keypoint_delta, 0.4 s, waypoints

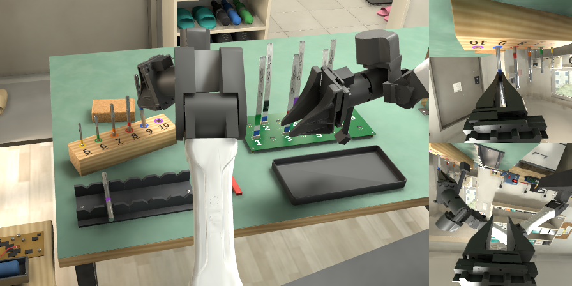R 165 552 785, -92 15 -35, 37 10 -92, 29. L -125 618 948, -75 41 52, -57 0 -82, 7. Camera 721, 3 60 80, 100 -5 0

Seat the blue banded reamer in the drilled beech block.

L500503500504499505496499495
